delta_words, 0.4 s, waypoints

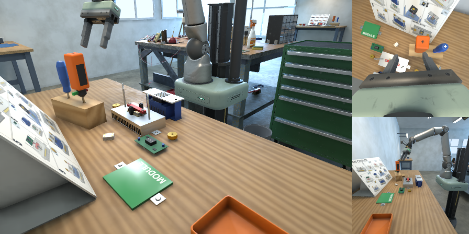R -248 70 687, -21 86 -47, -91 0 41, 66. Base. Camera 321, -1 42 91, 100 2 0

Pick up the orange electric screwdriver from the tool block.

R left 21 down 55 away 22 tipnear 3 cw 8 tipleft 2
